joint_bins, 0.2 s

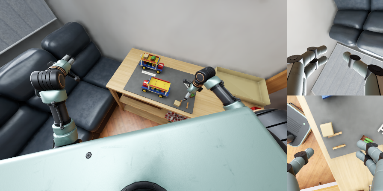R joints -10 47 114 46 -96 66, 374 -401 929, 1 -1 -100, 66 -75 1, 85, tips 0 -52 145, 12 50 147, -12 50 146. L joints 10 14 129 -1 -76 -44, 591 312 1183, 89 17 -43, -37 82 -44, 31, tips 0 24 145, 12 -24 147, -12 -23 146. Torso joints 821. Base. Camera 114 -14 1563, 45 -9 -89, -21 -98 0

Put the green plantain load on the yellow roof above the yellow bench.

135 131 98 132 144 135 141 128 129 128 128 121 128 128 122 128 128 128 128 128 128 128 61 128 128 128 128 128 128 128 128 128 128 128 128 128
